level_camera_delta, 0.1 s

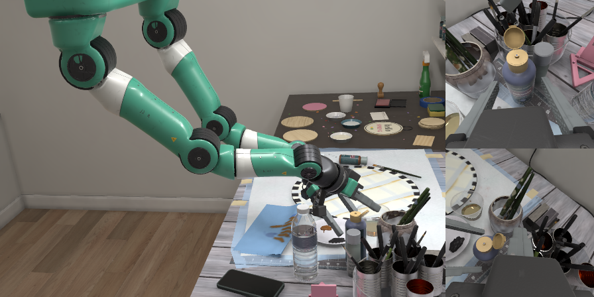R 311 639 1165, 69 67 28, 45 -10 -89, 0. L 264 727 1232, 45 62 -64, -82 -1 -58, 70. Base. Camera 827, -3 36 93, 100 9 0

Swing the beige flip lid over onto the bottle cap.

R498518502502501501500 L509515487500500500500 B500500500
